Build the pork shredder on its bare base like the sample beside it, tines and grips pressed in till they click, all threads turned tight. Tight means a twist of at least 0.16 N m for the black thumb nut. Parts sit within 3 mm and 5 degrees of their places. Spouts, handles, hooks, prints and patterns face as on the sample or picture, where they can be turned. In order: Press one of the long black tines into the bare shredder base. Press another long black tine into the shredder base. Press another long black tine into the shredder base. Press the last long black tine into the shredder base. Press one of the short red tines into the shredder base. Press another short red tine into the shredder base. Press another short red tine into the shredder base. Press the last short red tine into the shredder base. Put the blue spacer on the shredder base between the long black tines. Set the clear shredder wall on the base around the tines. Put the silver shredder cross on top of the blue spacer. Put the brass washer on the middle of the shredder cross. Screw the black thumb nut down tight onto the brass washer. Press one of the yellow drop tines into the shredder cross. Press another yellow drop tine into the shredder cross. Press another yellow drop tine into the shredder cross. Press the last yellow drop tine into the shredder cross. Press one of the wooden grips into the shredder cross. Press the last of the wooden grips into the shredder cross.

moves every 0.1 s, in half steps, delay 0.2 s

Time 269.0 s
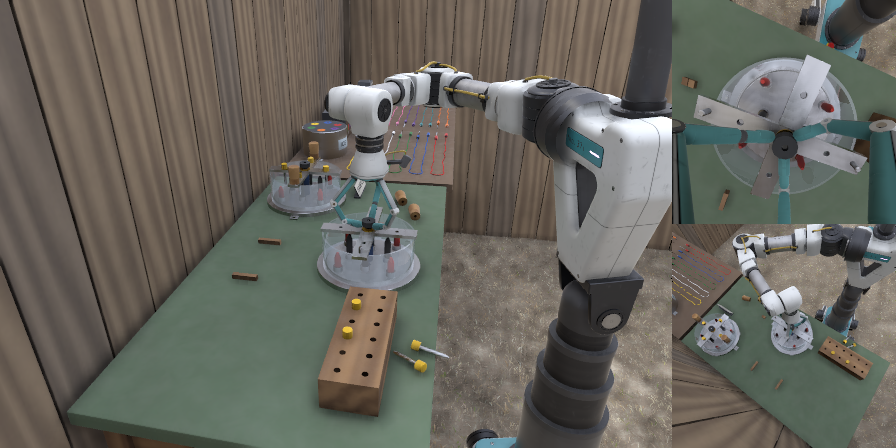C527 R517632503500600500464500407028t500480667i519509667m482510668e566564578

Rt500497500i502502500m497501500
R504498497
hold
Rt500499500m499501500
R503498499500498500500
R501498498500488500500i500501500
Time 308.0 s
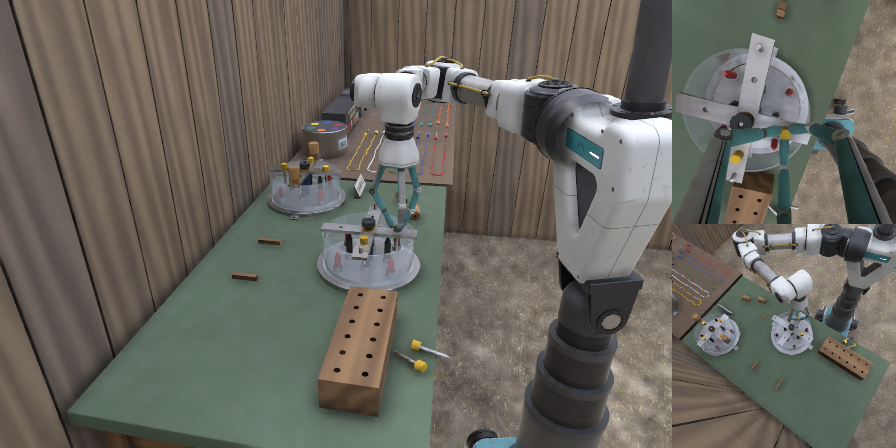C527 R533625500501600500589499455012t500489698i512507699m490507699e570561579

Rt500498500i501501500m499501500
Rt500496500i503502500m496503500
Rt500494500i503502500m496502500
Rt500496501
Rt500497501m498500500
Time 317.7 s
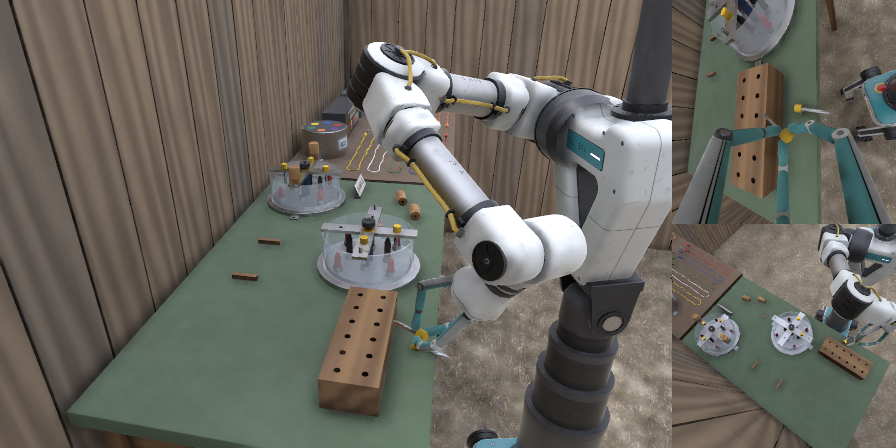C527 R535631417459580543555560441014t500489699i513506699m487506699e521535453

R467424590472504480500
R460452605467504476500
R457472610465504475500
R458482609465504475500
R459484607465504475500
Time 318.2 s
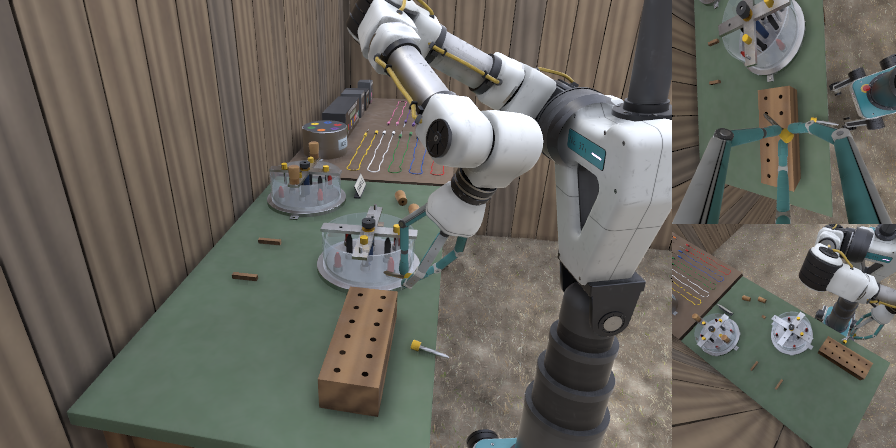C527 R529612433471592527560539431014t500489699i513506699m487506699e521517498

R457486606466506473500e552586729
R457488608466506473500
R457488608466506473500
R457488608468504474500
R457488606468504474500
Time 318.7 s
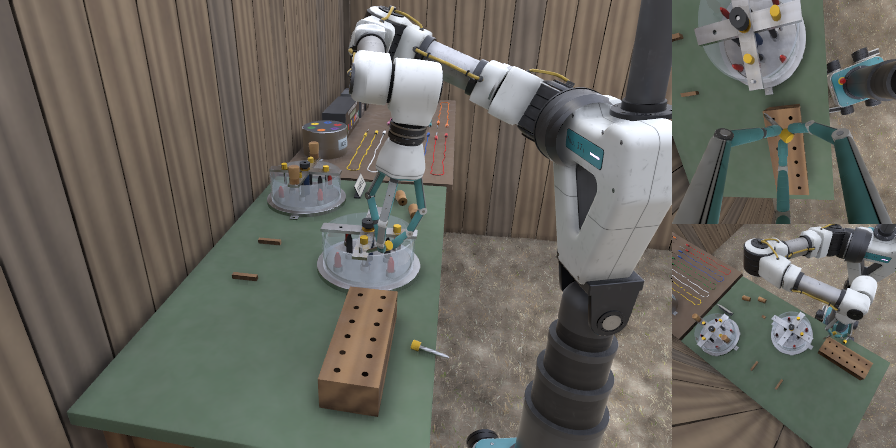C527 R521610453489599504563510423014t500489699i513506699m487506699e529530539

R457490606468504474500
R457490606468504474500m507499498
R457490608469504472500
R457490606467504471500e566540548
R456492605467504471500
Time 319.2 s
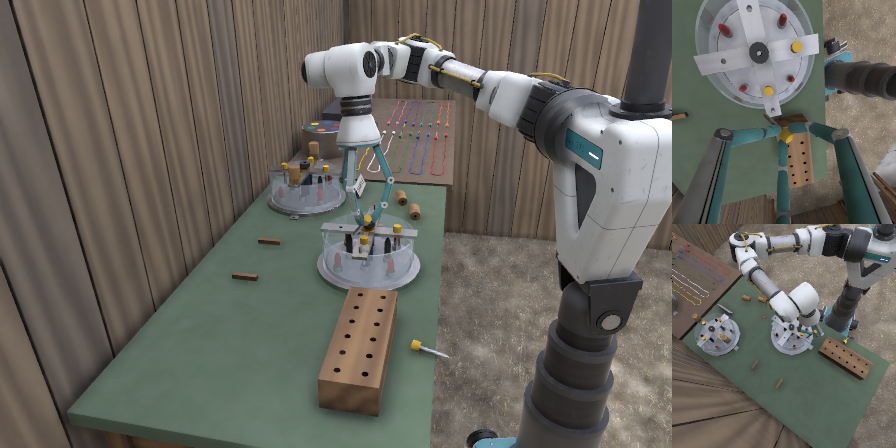C527 R513607476509597478559477422014t500489699i513506699m487506699e551547568

R458492604469504472500
R459496602471502473500i492499498e516522512
R463496589474502475500e503518504
R471500572479502479500e498516499
R483508545486502487500e496514498
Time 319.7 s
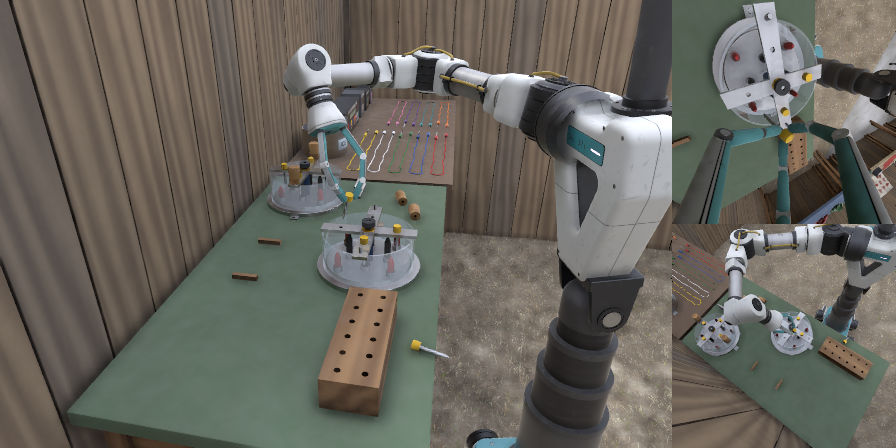C527 R504605500530583452547444432014t500489699i513506699m487506699e561555575

R494520523i493498498m508499498e496510498
R499518506499500497500
R500510500
hold
hold
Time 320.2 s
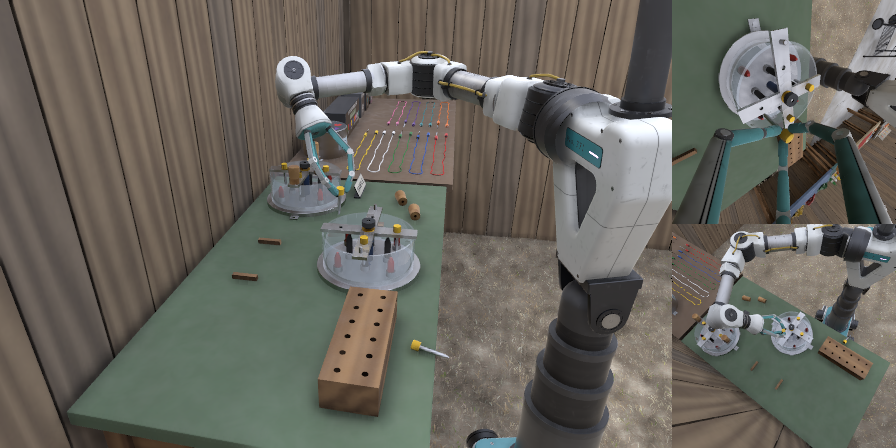C527 R501607508536576445541435437014t500489699i513506699m487506699e561557575

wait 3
R502496496
R503496495
Ri492499498
hold
Rt500501500
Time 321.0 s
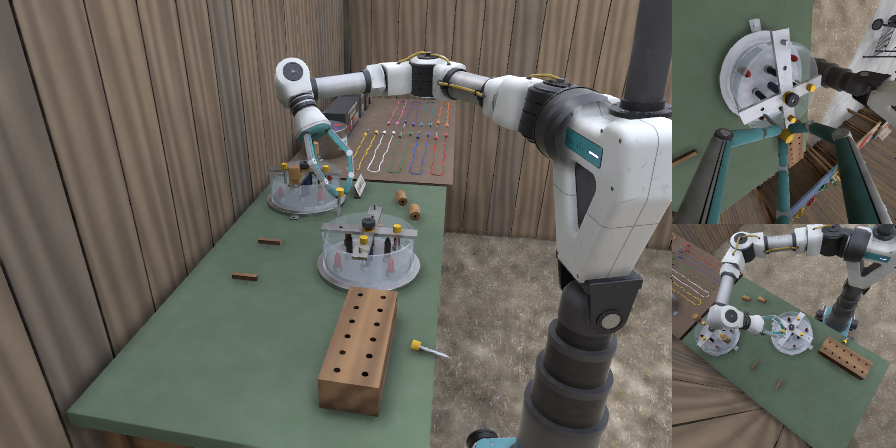C527 R501608508536576446541435436014t500489699i513506699m487506699e560557575

hold
hold
R503504499495500497500
R502512501491500496500
R501522503486500491500
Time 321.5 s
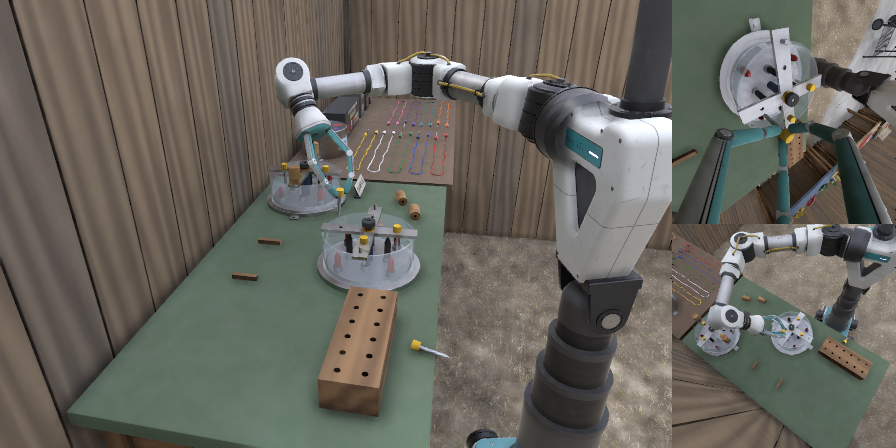C527 R501608508536576445541435436014t500489699i513506699m487506699e560557575

R499526502485500491500
R500524500487500490500
R501518498492500494500
R503514499
R504510497498500499500
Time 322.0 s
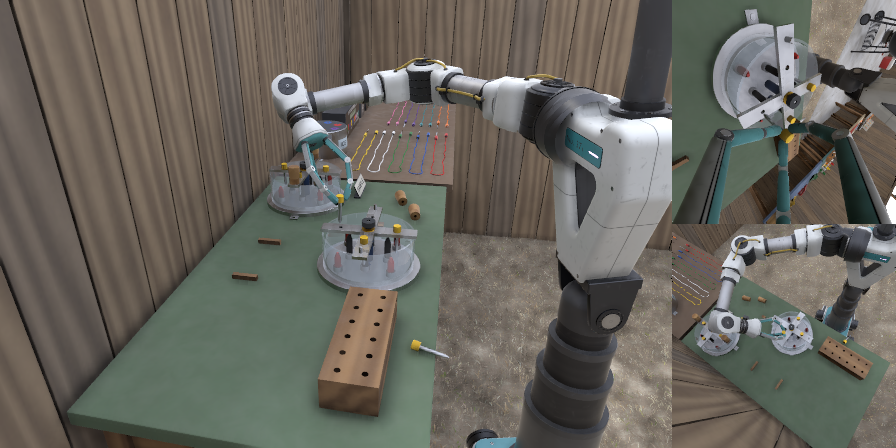C527 R501613508541567438536426444014t500489699i513506699m487506699e559561574

R504510497
R504510497
hold
hold
hold
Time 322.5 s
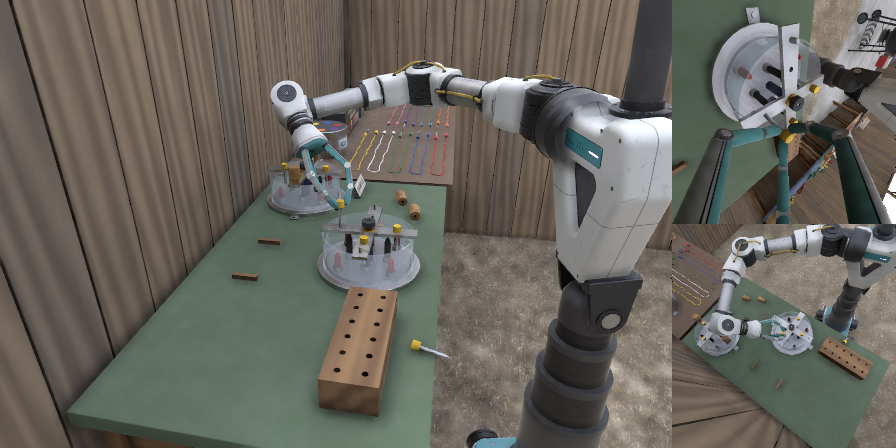C527 R501615508541566437536425444014t500489699i513506699m487506699e559562574

R501508498t500502499i490497497m509497497
R502518496t500503499i489496496m511497497
R502526496504500502500
R504524497506500505500t500504498i487496495m512496496
R504514495513500510500
R505502494522500515500m513496496
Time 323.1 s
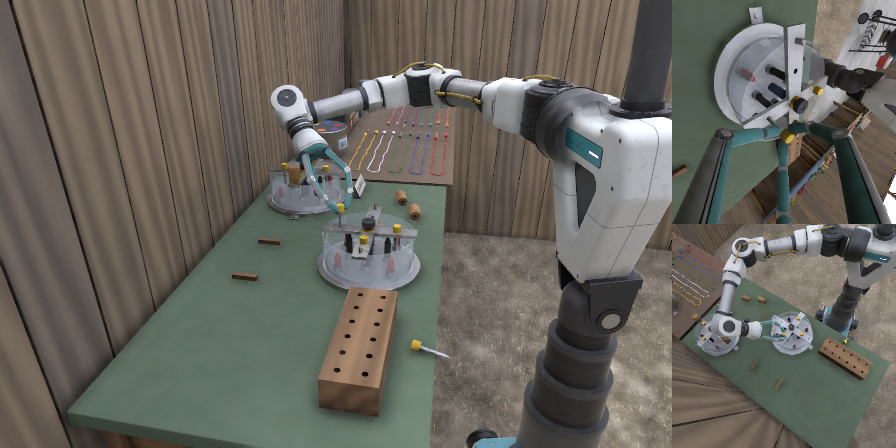C527 R501618508541567438536425444013t500489699i513506699m487506699e559563574

R506494492530500521500t500507498i484494494m517494494
R507492490534500522500t500510497i480491492m521491492
R507494490537500524500t500511496i479490491m522491491
R508496488537500524500t500509496i480491492m521492492
R506496487537500526500t500508497i482492493m519493493
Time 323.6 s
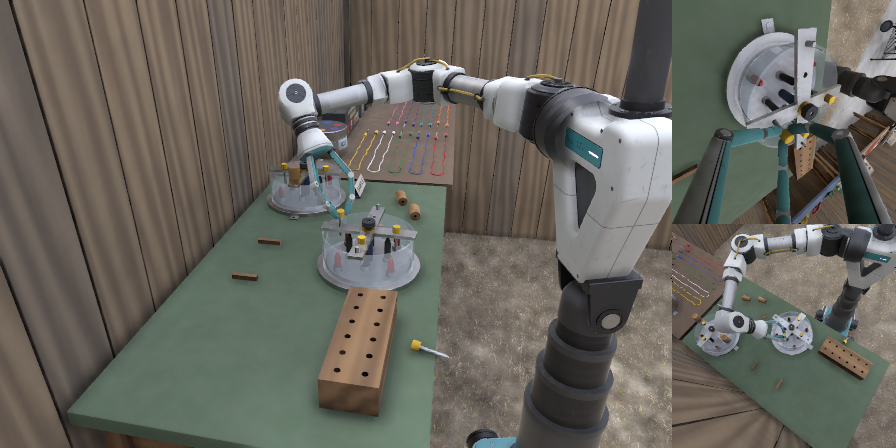C527 R501621508533580450544440433012t500490698i512506699m487506699e561560575

R508498488537500526500t500507498i483492494m518494494e507476503
R508500488537500526500t500508497i481492493m519492493e501472498
R508502488537500524500
R508504488536500523500i482492493m518492493
R508506488534500522500t500508497i483493494m517493494
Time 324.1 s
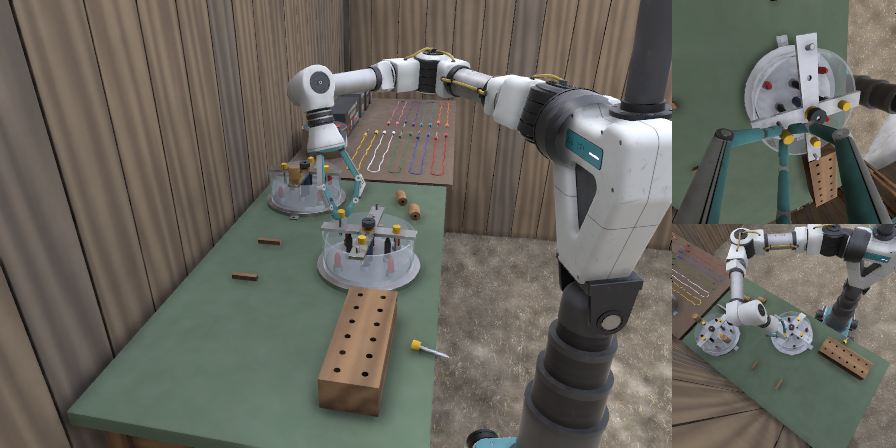C527 R501621507515596477553473419012t500490698i512506699m488506699e562553576

R505510489529500518500
R504514491522500515500t500509496i480492493m519492493
R504522495t500510496
R504526497t500507497i484494495m514493495
R503516499502500501500t500499501i499500500m501500500
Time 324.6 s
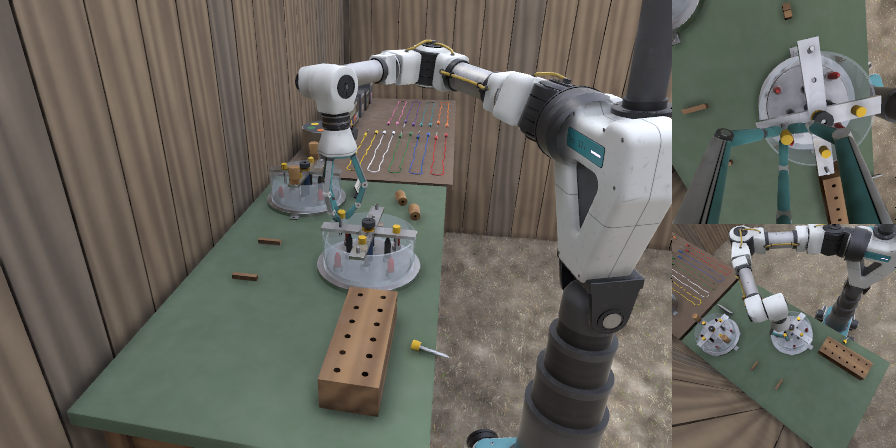C527 R501622506500600499555499416008t500492697i510504698m490505698e560550574

Rt500496501i505502501m495502501
R504498497t500496501i505502501m495503501
Rt500496501i505502501m495503501
Rt500497500i504502500m496502500
Rt500496500i504502500m497502500
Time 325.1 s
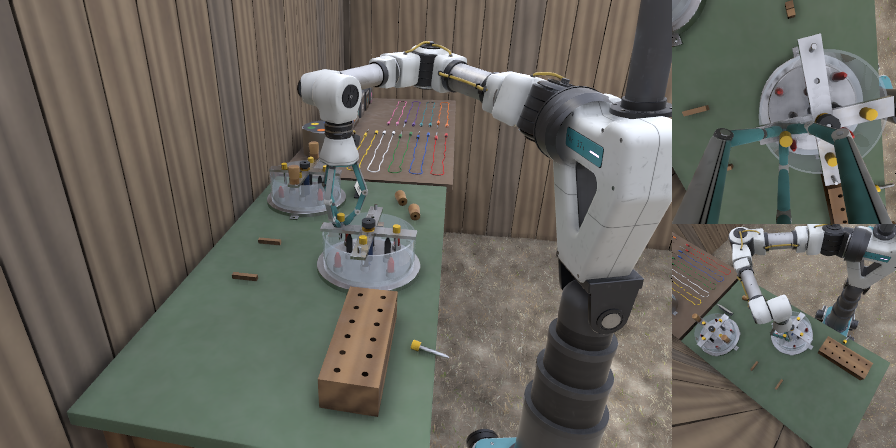C527 R501626507500600500555500416012t500489698i512505698m489506698e559551574

Rm498501500
Rt500497500i500501500
R503488499t500497501m499501501
R504480497i500501501
R502474496t500498501i501501501
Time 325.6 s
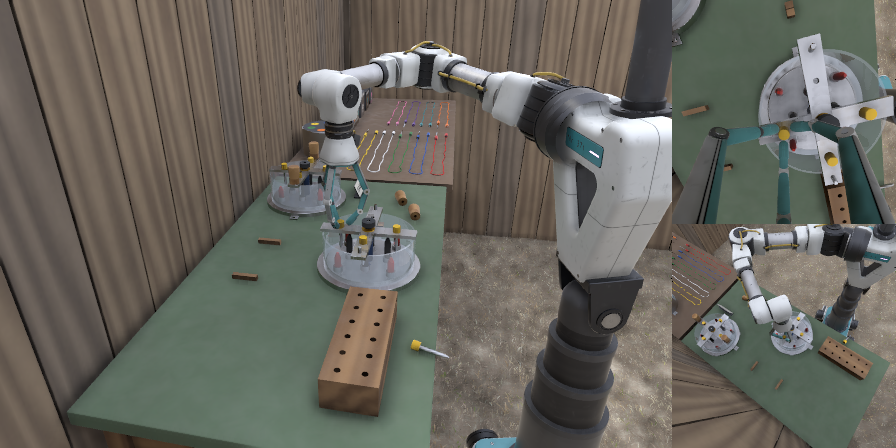C527 R501626507500600500555500416022t500483698i517508699m484508699e559551574

R502478496i501501501m499501500
R502484496t500499500i500501500
hold
hold
Rt500502500i497499500m502499500
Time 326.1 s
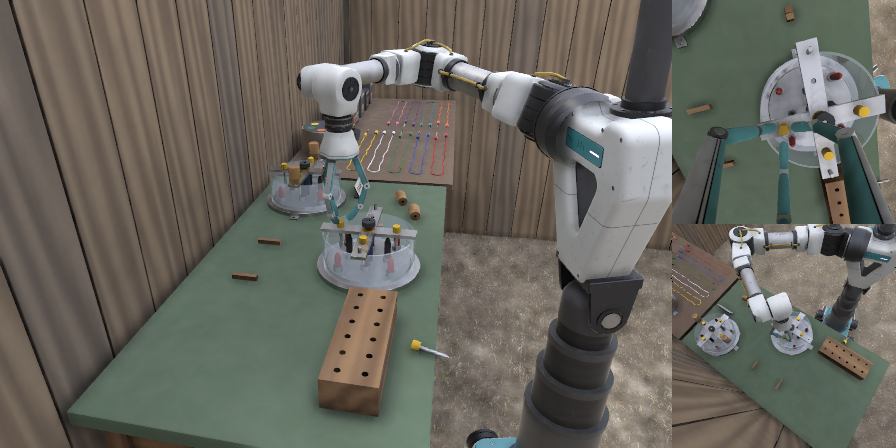C527 R501622506500600500555500416026t500481699i517509700m483510699e559550574

Rt500504500i496498500m504498500
Ri496498500m504498500
Rt500504500i496497500m504498500
Rt500504500i496497500m504498500
Ri496498500m504498500
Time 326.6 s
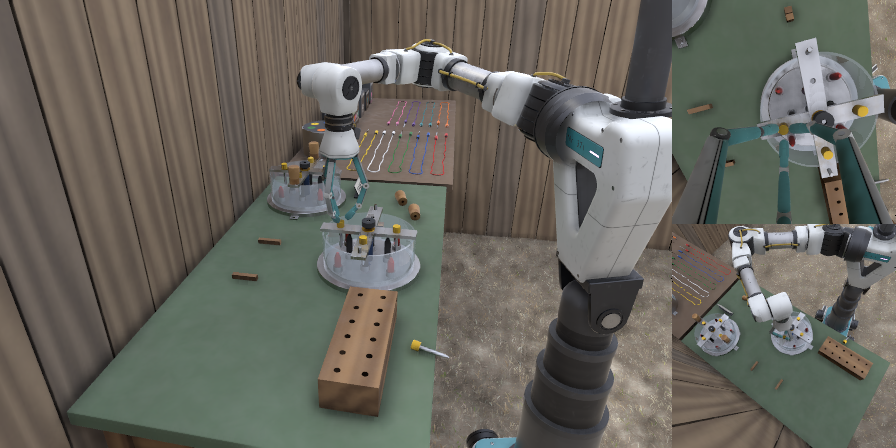C527 R502622506500600500555500416018t500485699i513508699m486508699e559550574

Rt500504500i496498500m504497500
Ri496498500m504497500
Rt500504500i496498500m504497500
Rt500504501i496498500m504498500
Ri496498500m504498500
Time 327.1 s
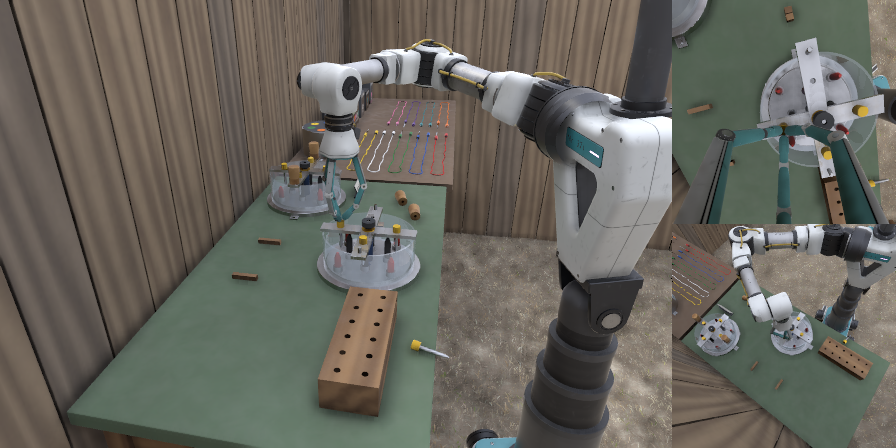C527 R502622506500600500555500416004t500491699i507504699m493504699e559550574

Rt500505500m504498500
Rt500505498i493496497m507496497
R503502499t500507497i490494496m510495496
R503506499t500506498i492495497m508496497
R503510499m507496497
R502510496t500505498
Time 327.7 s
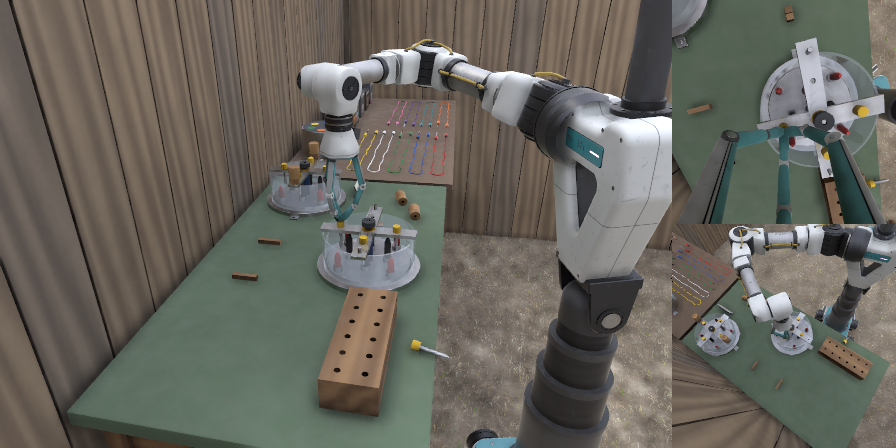C527 R502622506500600500555500416000t500494700i505503700m495503700e560550574

R502512496
R501516498t500516494i480489491m520489491
R501520498t500526488i468482482m532482482
R500522500t500531485i462479477m538479477
R500522500
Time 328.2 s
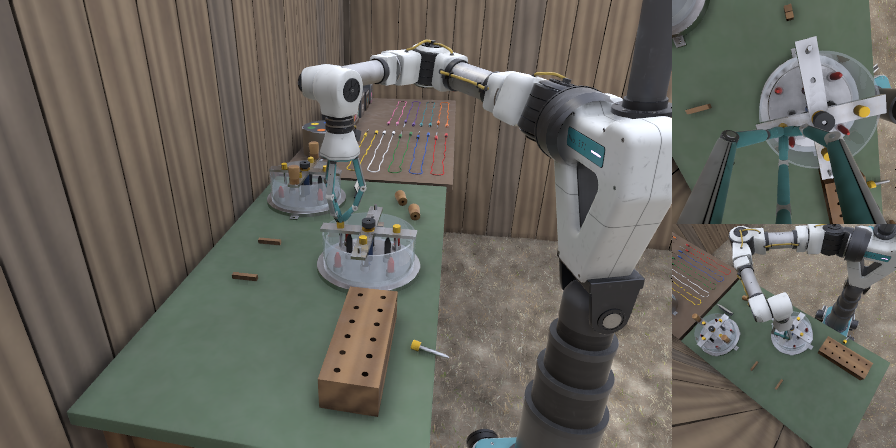C527 R502623506499600500555500416000t500495699i504502699m496502699e559550574

hold
hold
R503502499t500525488i467482481m532482481
R504486497t500509495i485492492m515492492
R508470488500498500500t500490500i507504499m493504499
R515456472501494503500t500483502i515509501m486509501
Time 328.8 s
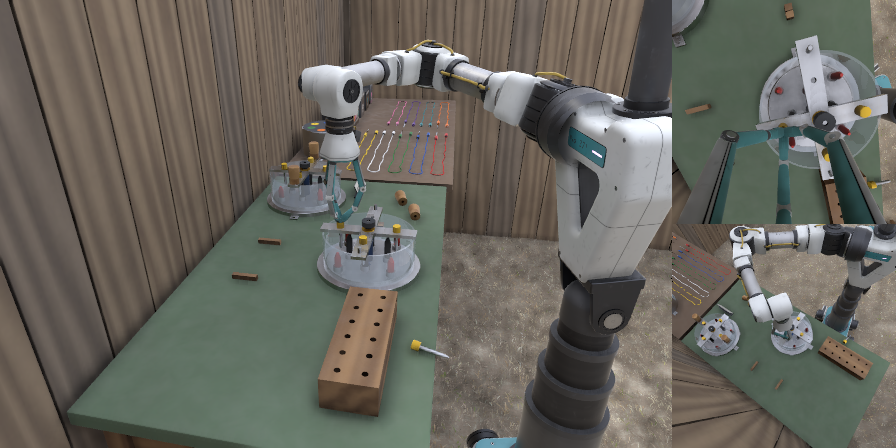C527 R502623506500600500555500416000t500495698i503502699m496502699e559551574

R529464443503490504500t500486502e484478488
R541484416502484505500t500493501e469478477
R550498393504480506500m497502500
R557504381503478508500
R560504376503476508500
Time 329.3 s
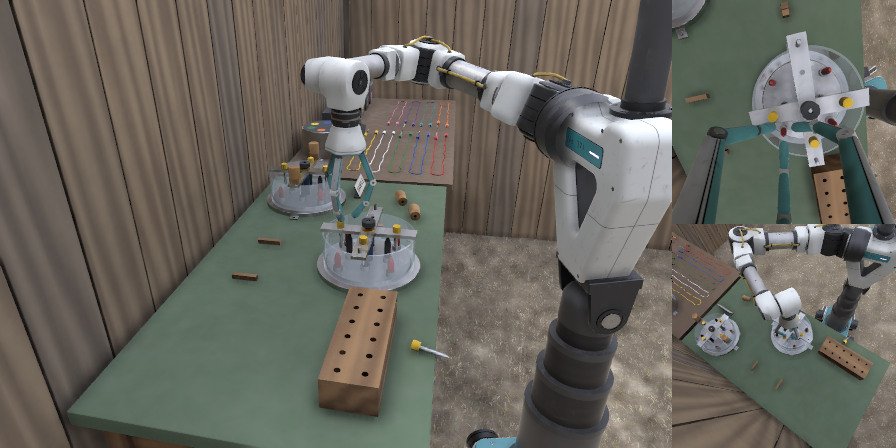C527 R506618496497600501560502420029t500479700i518511700m482510700e553546569

R561506374503476508500e426476432
R561504374503476508500e421474419
R561504374503476508500e419470403
R561504374503476508500e420472392
R561506374504476506500e421474380
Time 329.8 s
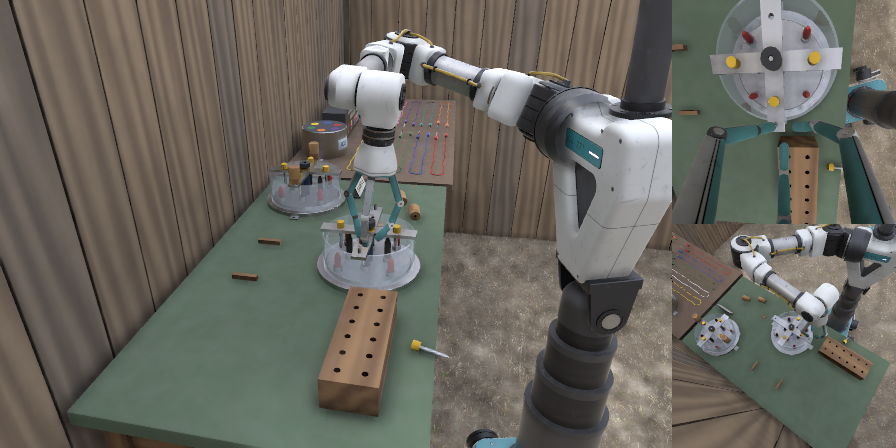C527 R517619472491600503572508431030t500479700i518511700m481511699e539541556

R560508376504476506500e429474363
R560514376504476506500
R556534385504478506500
R549556399504482506500
R536582426502486505500
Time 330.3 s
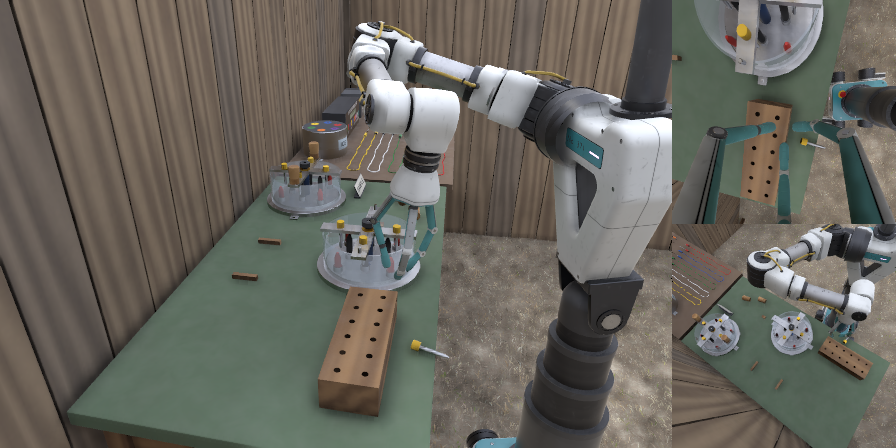C527 R529621445485599504583515446030t500479700i518511700m481511699e521534526

R524594454
R513584477499494502500
R506562492
R504534497
hold
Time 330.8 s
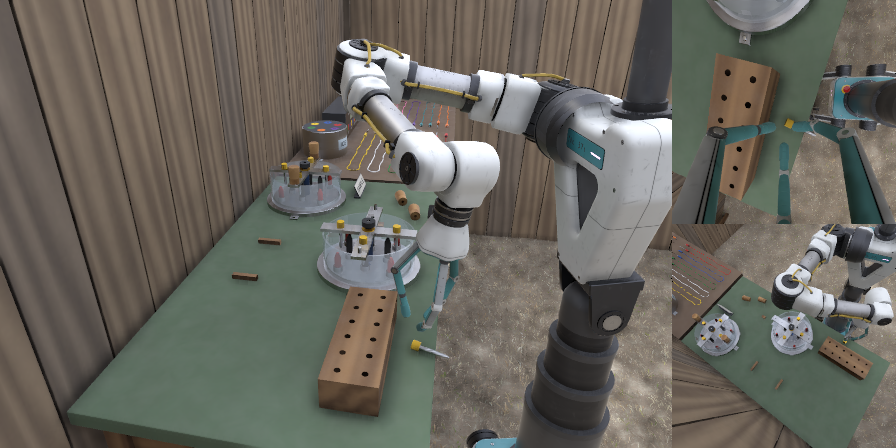C527 R536637429481598505587519454030t500479700i518511700m481511699e513542503

hold
hold
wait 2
R501512498e499502502
R501526498
R503536499
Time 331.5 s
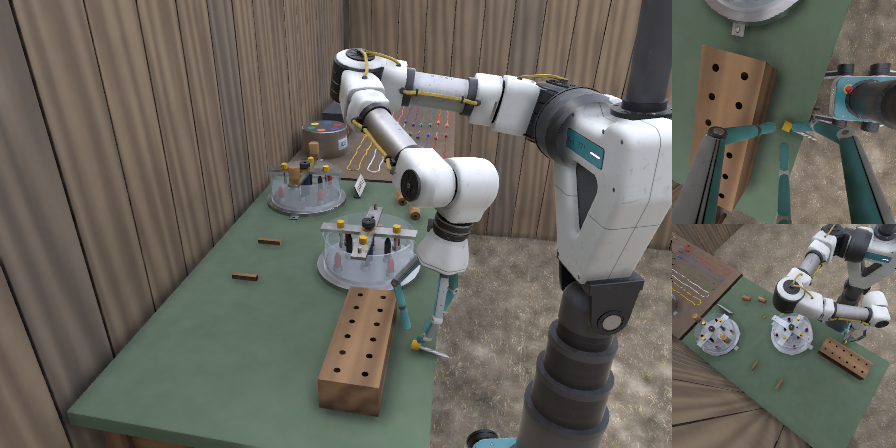C527 R536642429481598504587519455030t500479700i518511700m481511699e512545502

R503536499
R504530497
R504524497
R501514498
R501506498
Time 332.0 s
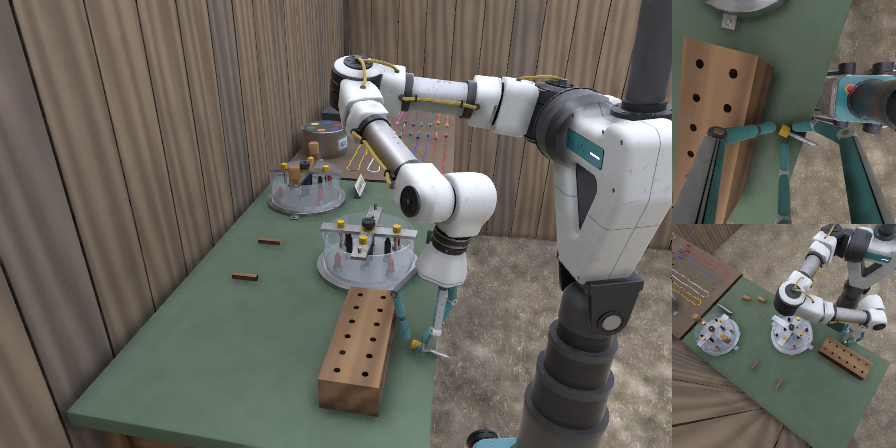C527 R536649429481598504587519455030t500479700i518511700m481511699e511548501

hold
Rt500503500i497498500m502498500
Rt500506500i495497500m504497500
Ri495497500
Rt500504500i496498500m504498500
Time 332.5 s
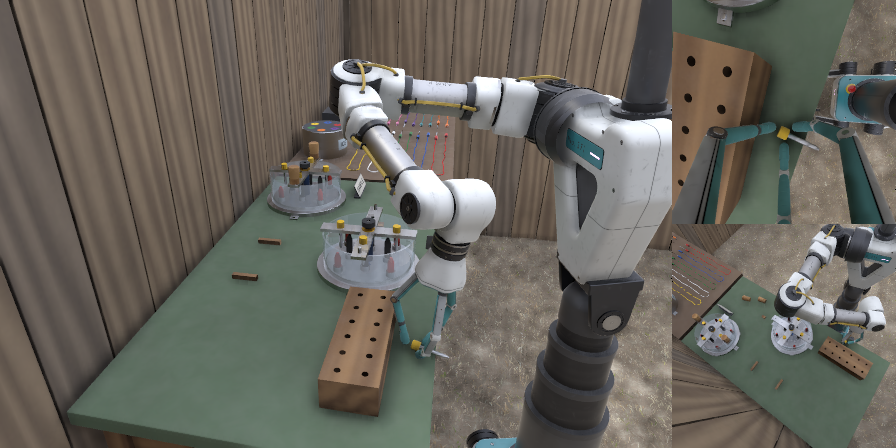C527 R536651429481598504587519455026t500481700i517510700m483510699e511549500

Rt500503499i496498499m503498499
Rt500505498i494497497m505497498
hold
Ri494496498m505497499
hold
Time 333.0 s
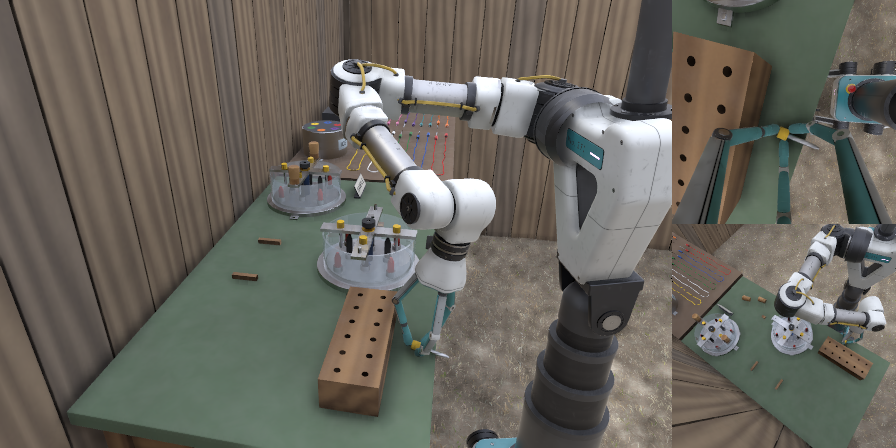C527 R536651429481598504587519455017t500486699i513508700m486508699e511549500

hold
Rt500504499m506498498
hold
R503500499
Ri493496498m505497498
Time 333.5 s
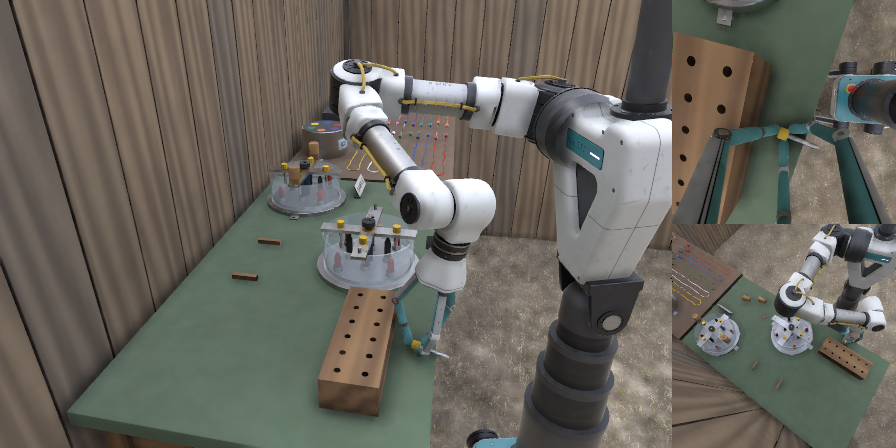C527 R536651429481598504587519455017t500486699i513508699m487507699e511549500

hold
Rt500505499
hold
hold
R501484498i492496497m506497498
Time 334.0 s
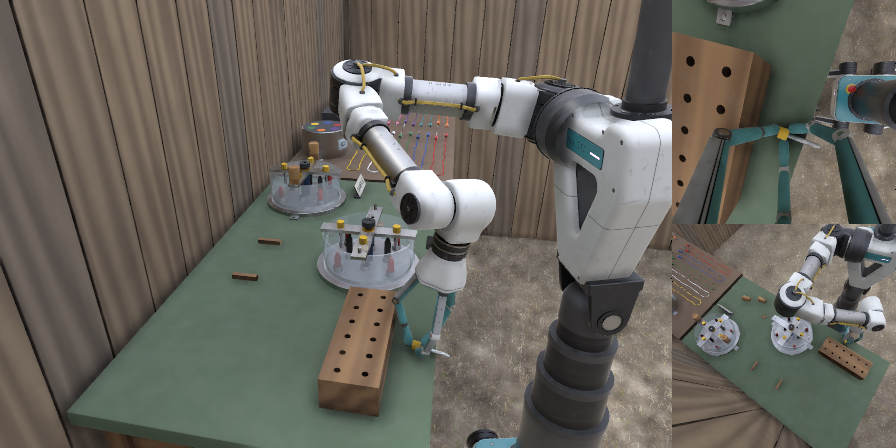C527 R536651429481598504587519455016t500486699i513507700m487508699e511550500

R501464498
R495434502500502500500i492495497m506496498
R488412508e515446540
R466406517500504500500e520440562
R444416529500506500500
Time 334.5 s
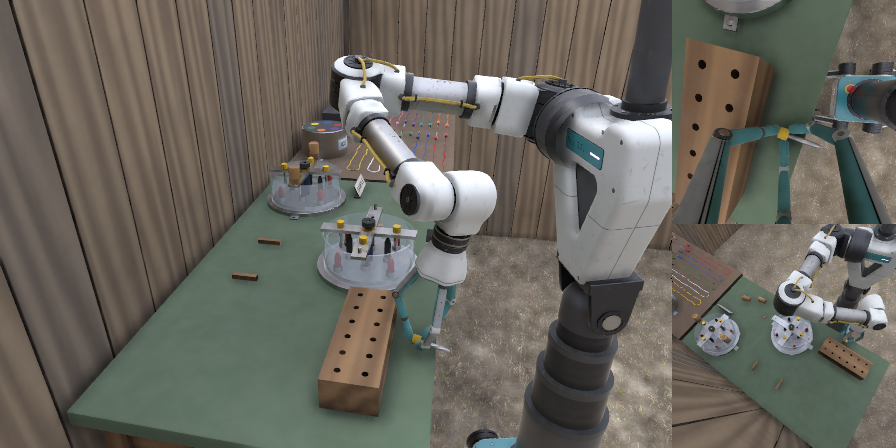C527 R535646430481598504587519455016t500486699i513507699m487508699e512547502

R419442542500508500500
R399466550500510500500
R391486555500512500500
R388496556502512501500
R388500556502510501500
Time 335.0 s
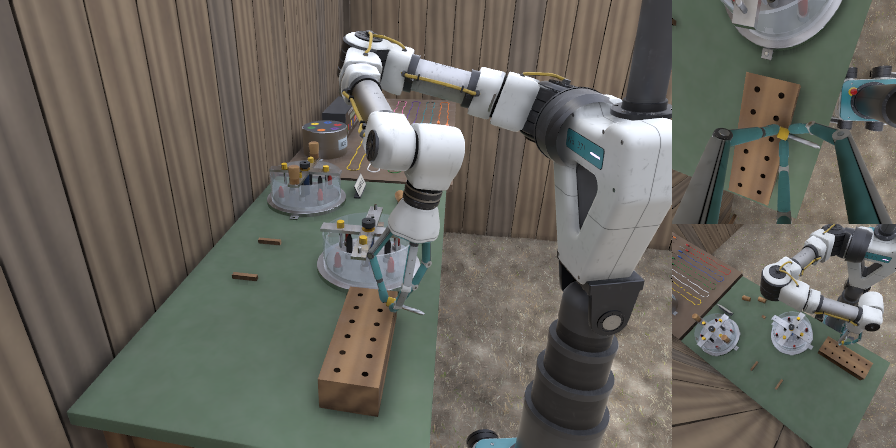C527 R522630437482598505585518451016t500486699i513507699m487507699e517538517

R388502556502510501500e520512556
R387502558502512501500
R390502557501512503500
R396504553499510502500
R408514546499508502500
